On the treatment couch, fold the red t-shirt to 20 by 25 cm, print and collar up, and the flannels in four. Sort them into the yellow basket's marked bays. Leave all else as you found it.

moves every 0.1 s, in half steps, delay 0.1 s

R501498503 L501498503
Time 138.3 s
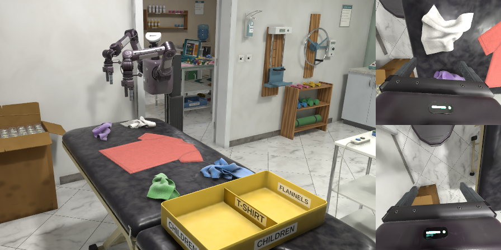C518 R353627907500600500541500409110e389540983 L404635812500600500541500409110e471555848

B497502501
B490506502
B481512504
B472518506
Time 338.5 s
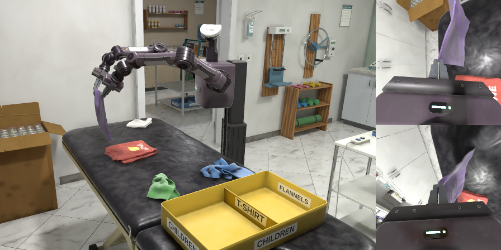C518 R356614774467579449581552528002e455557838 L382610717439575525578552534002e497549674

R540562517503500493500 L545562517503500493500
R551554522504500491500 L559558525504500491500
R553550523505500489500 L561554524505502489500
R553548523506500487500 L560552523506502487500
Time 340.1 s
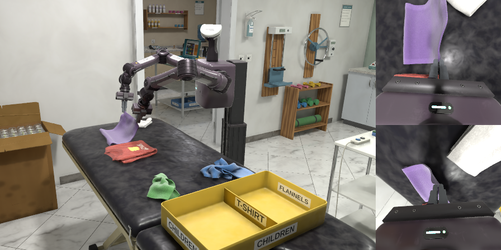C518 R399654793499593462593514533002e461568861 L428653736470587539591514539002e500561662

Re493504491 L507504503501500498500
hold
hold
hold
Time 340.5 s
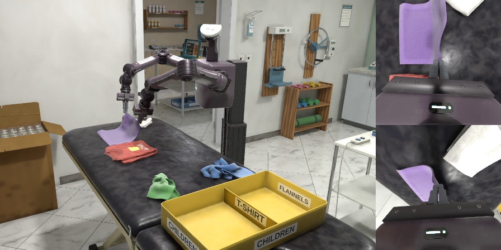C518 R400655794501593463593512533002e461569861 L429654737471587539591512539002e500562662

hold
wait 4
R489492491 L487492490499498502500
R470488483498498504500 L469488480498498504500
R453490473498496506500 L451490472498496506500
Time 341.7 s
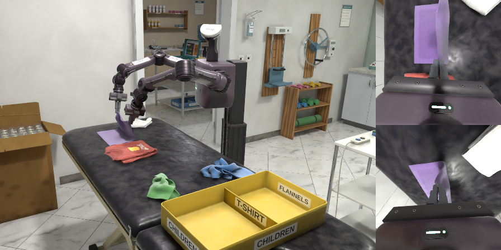C518 R386654787498592461592518536002e454570849 L415653730465587536589518542002e497563664

R445528470496496509500 L443528467497496507500
R448538473497496507500 L447536471497496507500
R450546474497496507500 L449546472497496507500e471550518
R452552475497498507500 L451552472497496507500
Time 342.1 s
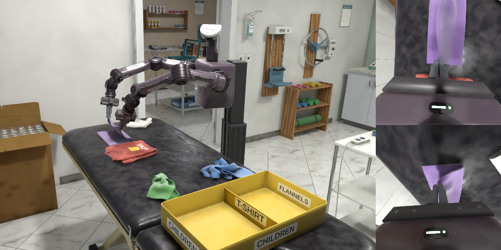C518 R373661780495591458589523538002e449577835 L402660722460585533586524544002e492569667

R456554477497498507500 L455552474497496507500
R464550482e505584408 L464548478498496506500
R473544486499498506500e515590419 L472546484499496506500
R487530490e517578444 L484538491
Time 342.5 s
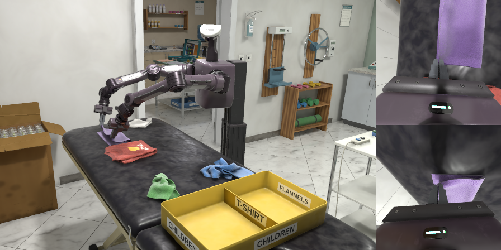C518 R362674775492590456588527540002e448592817 L391672717455584530584528546002e487578671

R500520496 L495530496
R506508501499500502500 L501516498
hold
L502498501
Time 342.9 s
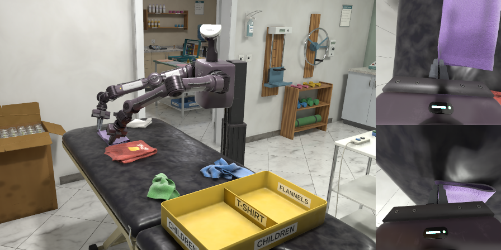C518 R359679773491589456587529541002e450604810 L389679715453583530583530547002e485584673

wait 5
L502498501
hold
hold
R510496502500500500519 L502498501498500499520
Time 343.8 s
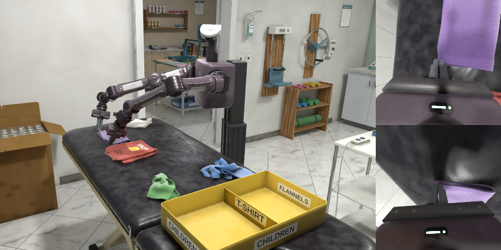C518 R359679773491589456587529541002e450604810 L388679715453583530583530547002e485584673

hold
hold
hold
hold
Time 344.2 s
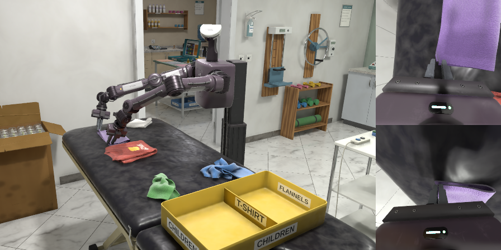C518 R359679773491589456587529541009e451604810 L388679715454584529583530547022e485583674

hold
R512496503
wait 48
R512492503499500502505 L504496500
R507474509e492472514 L510480491
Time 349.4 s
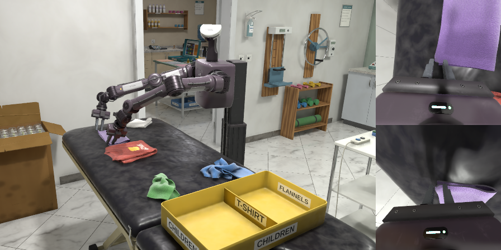C518 R359679773491589456587529541021e451604810 L388679715454584529583530547022e485583674

R501454518500500500510e486456527 L514462482502500501503
R502448520e489458526 L520454478504498502500
R507456514500502500500e494470513 L525454478
R511468505500506500500e497476507 L524458480504494500500
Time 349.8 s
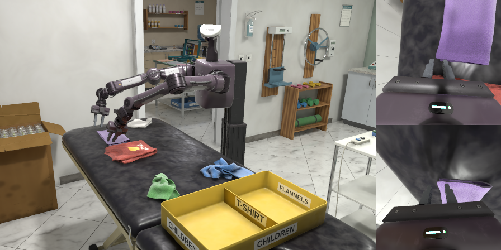C518 R358672776491589456587529541031e448595815 L391673712453583530583530547022e488579669

R514480497498510499504e496482509 L522466483506490501500
R516484494499514497500 L523470488507486499500
R517484492499516497500 L521472492510482498500
R519486491497520497500 L522474494512478497500
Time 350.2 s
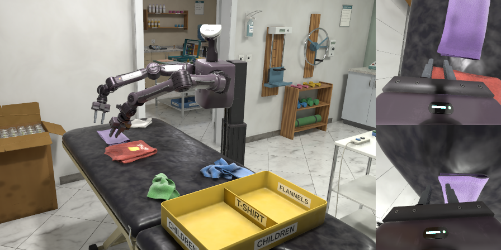C518 R359667776488589456589529534035e447587819 L396665708451582530579527555025e495575662

R522490490498522495503e500498511 L523476492512474497503
R521490487498524495500 L522478494512470497500
R523492486498526495500 L522480494513470495500
R524492484496528494500 L522482494516470494500
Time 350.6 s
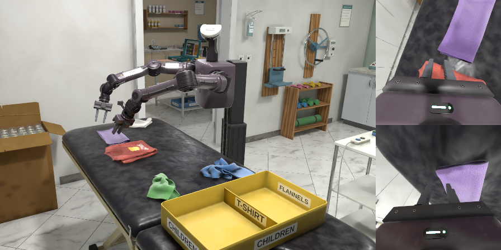C518 R362665773484589457595526518038e448583826 L400660707447580527567520571025e500574657

R522494483496528494500 L521482496515468496500
R522494483498528495500 L523484497515466496500
R522494483498528495503 L521484496515468496500
R522496485496526494500 L521486496515470496500
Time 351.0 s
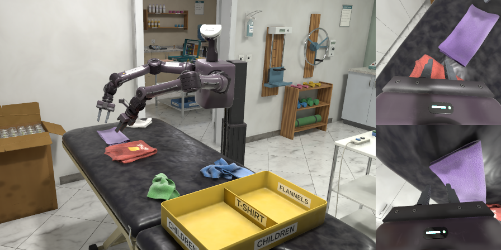C518 R366664769478589459597522497038e448582832 L404656706444580523548508587028e505575653

R521498487496526494504 L522486494513470495503
R519498486498524495500 L519486495512472497500e509496495
R518498488497522497505 L520486493512474497500
R518498488497522497500 L520486493512474497500
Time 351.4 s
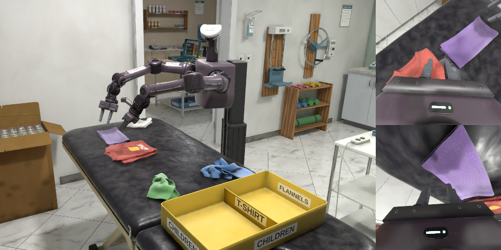C518 R370663766474589462596518477042e449582835 L409653704442579519527497596028e509575651

R518500488498522495500 L518484493512474497500
R516498487498520495500 L520486493512476497500
R516500489497520497500 L520486493511476496500
R516500489497522497500 L520486493511474496500
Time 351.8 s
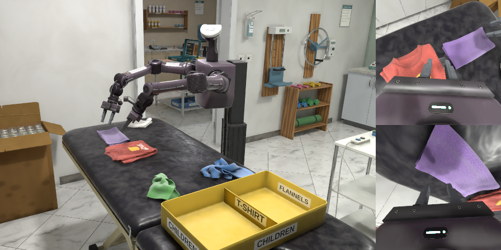C518 R374663763471589465591514461043e449583836 L413650703441579515508487599031e512575649

R517500490498522495503 L519486495512476498500
R518500488500522496500 L518488495512476497500
R518500488499520497504 L518490493512474497500
R518502488497520497500e498498488 L518488495511474496500
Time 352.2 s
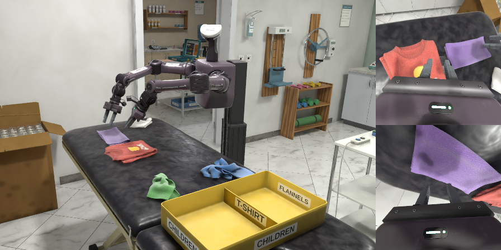C518 R377663760468589469584511446043e449584836 L417647701440579511488478597031e515575647

R517502490497522497500e497502486 L519488495511476496500
R516500489497522497500e497506486 L519488495512476498500
R517504490498522495500 L520490493512476497503
R518504488498520495500 L519492495512476497500
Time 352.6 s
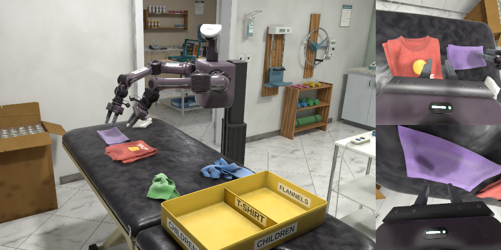C518 R380664757466590472574507433047e448585835 L420645699440580506469470590031e517574646

R517506490498520495503 L519492495511474496500
R517504490497522497500 L518492495511474496500
R517504490497522497500 L515492496512476498500
R515506491497520497500 L517494496512478498500
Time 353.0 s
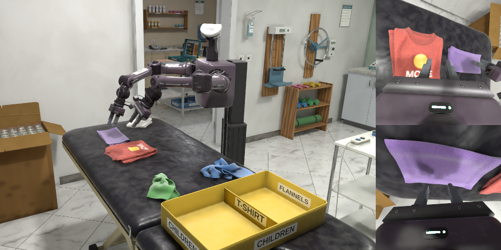C518 R384665754465591476562504422047e448586832 L424644698442581502452463579034e518574646

R514506493499516497500 L517494496510480498500
R514504493499514497500 L512496498508484497500
R511502496499510497500 L509496499505488498500
hold
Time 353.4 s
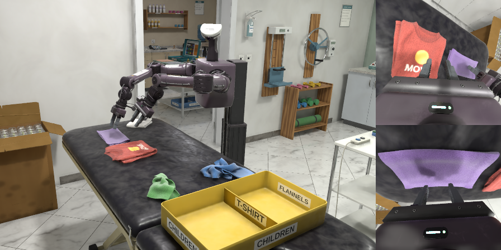C518 R386667752464591480551501414050e448588830 L427643697443582500440458568034e519574645

R502498501500502500500 L504498502500498500500
R502498501
L501498503
hold
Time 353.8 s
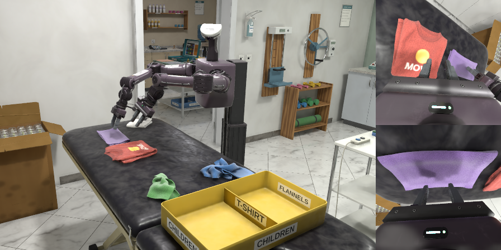C518 R387667752464591481549501413050e448588829 L428643696443582499437458566034e519574645

hold
R500498504
L503498503
hold
R501498503 L501498503
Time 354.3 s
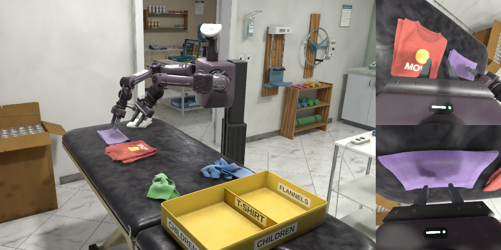C518 R387667752464591481549501413050e448588829 L427643697443582499438458566034e519574645

hold
hold
R498514499
R493530497498502499500
R489538495498504499500
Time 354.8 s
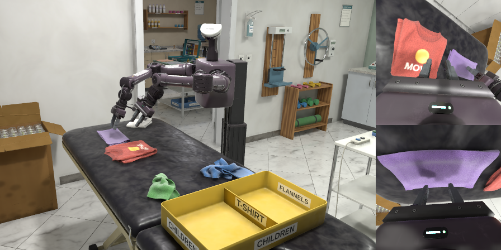C518 R386668752464591481549501413050e448589828 L427642697443582499438458566034e519574645

R489538495
R489538495499502502500
R491534496499504502500
R496518498
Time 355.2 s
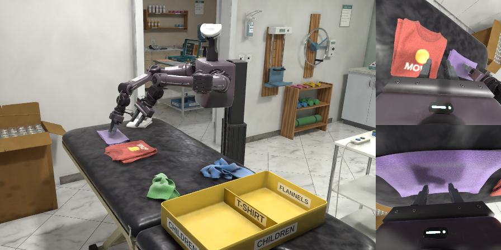C518 R383677750464591481547500412050e448594824 L427643697443582499438458566034e519574645

R500504500
hold
hold
hold
R503500503
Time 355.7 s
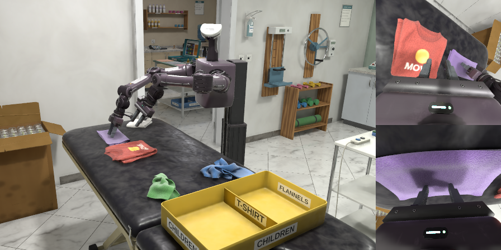C518 R382680750463591481546500411050e448595823 L427643697443582499438458566034e519574645

R503502503
R502504501
R502504501
hold
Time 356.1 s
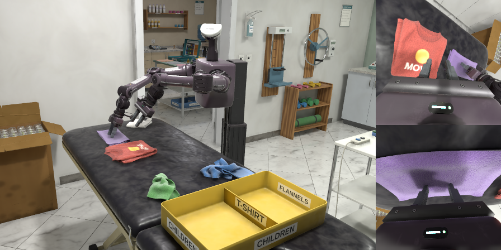C518 R382680750463591481546500411050e448596823 L427642697443582499438458566034e519574645

R503504503
hold
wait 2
R503504503501500498493
hold
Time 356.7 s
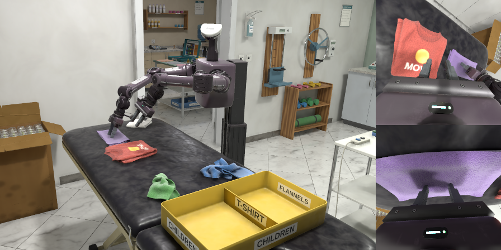C518 R382681750463591481546500411050e448596823 L427643697443582499438458566034e519574645

R503502503500500500500
hold
R503504503500500500497
hold
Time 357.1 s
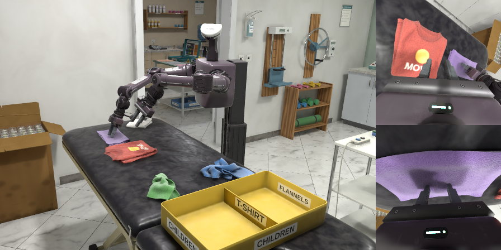C518 R382681750463591481546500411041e448596823 L427643697443582499438458566034e519574645

hold
R503506503
R503506503500500500495
hold
hold
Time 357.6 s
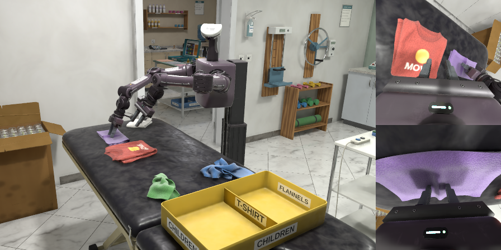C518 R382681750463591481546500411036e448596823 L427642697443582499438458566034e519574645

R503506503501500498500
R503506503501500498493
hold
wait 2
R503506503500500500492
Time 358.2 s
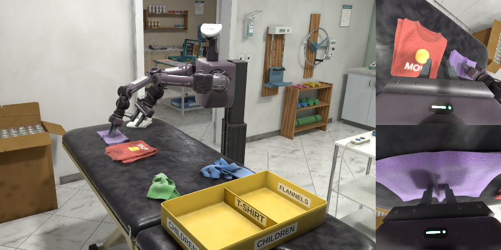C518 R382681750463591481546500411030e448596822 L427643697443582499438458566034e519574645

hold
hold
hold
R503508503501500498493
hold
